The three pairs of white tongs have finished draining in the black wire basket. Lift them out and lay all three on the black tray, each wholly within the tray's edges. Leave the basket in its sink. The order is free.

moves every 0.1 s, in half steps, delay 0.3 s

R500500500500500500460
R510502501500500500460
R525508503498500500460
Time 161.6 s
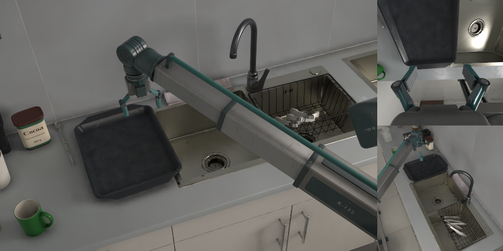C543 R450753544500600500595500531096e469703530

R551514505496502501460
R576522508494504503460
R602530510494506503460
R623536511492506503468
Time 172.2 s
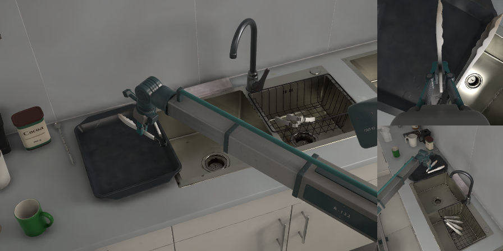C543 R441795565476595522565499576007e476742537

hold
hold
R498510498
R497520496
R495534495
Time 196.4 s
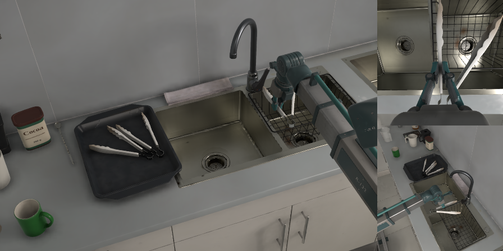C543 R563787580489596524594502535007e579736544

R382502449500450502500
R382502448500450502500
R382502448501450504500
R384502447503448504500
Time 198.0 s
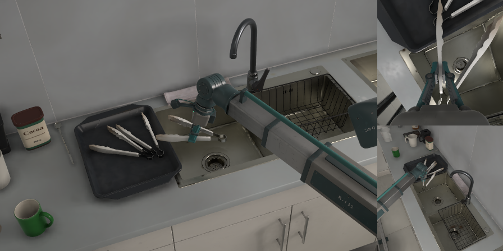C543 R486789546468595499504503600007e523738529

R386502447500450502500
R382508446500448502500
R380514446500450502500
R388528449501458504500
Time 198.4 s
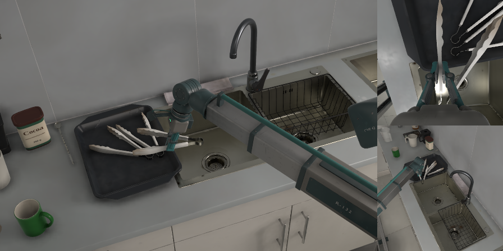C543 R467790537468594491476501597007e506739526

R403538457500466502500
R431548467500478502500
R457554480
R479556491
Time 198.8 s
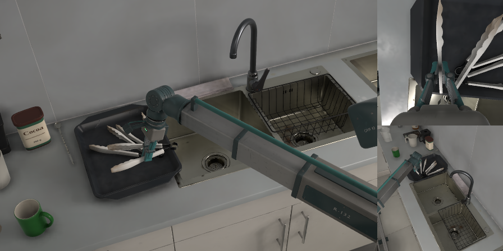C543 R448792529471594483451501587007e486740524

R492556497
R498546500
R500534500
hold
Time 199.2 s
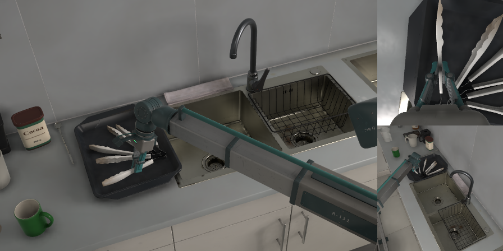C543 R440801525472594481444500583007e477748522

hold
hold
R500502500500500500511
hold
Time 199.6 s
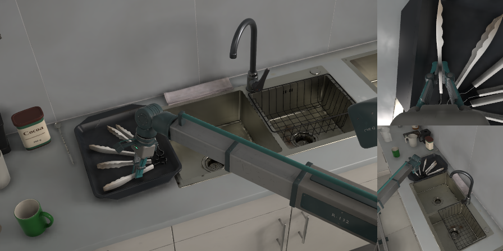C543 R440807525472594481445500583007e476754522

hold
hold
hold
hold
R502498500
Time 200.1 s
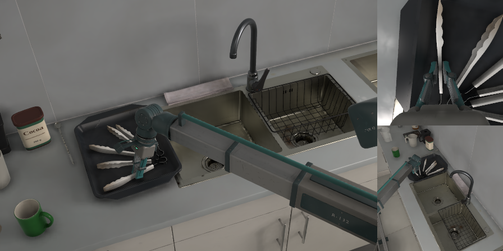C543 R440807525472594481445500583017e476754522

R502486502
R505472503
R507454505
R510440503500500500540
R512430496500500500540
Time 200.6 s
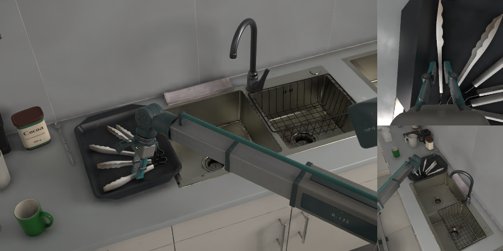C543 R440806525472594481445500583018e477754522

R514426484500500500540
R515426460500500500540
R518428437500500500536
R521428416
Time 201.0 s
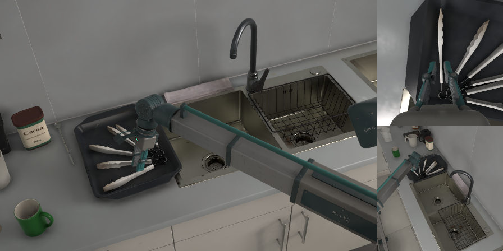C543 R442796525472594481445500583020e478746522

R522432408
R520438412
R516448425
R513462444
